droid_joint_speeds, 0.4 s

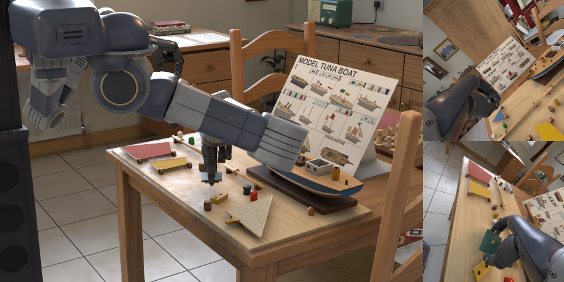R joints 32 68 -101 105 52 -52 22, 410 25 59, 0 -2 -100, 51 86 -1, 51, tips 15 14 124, 23 80 125, 6 80 125, -10 41 57, -22 41 52. L joints 76 47 -49 124 60 -84 1, 453 288 263, 33 -9 -94, -91 25 -34, 0, tips 15 -42 124, 24 -50 125, 6 -50 125, -10 -41 60, -22 -41 55. Torso joints 523. Base. Camera -359 -1230 651, 50 81 -32, 85 -52 -1

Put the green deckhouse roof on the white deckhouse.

[0.17, 0.36, 0.21, -0.49, 1.20, 0.01, -1.52, 0.62, 0.000, 0.000, 0.000, 0.000, 0.000, 0.000, 0.000, 0.000, 0.000, 0.000, 0.002, -0.005, 0.000, 0.001, -0.003, 0.00, 0.00, 0.00, 0.00, 0.01, 0.00, 0.00, 1.00, 0.000, 0.000, 0.000, 0.000, 0.000, 0.000, 0.000, 0.000, 0.000, 0.000, 0.000, 0.000, 0.000, 0.000, 0.000, -0.001, 0.000, 0.000, 0.000]
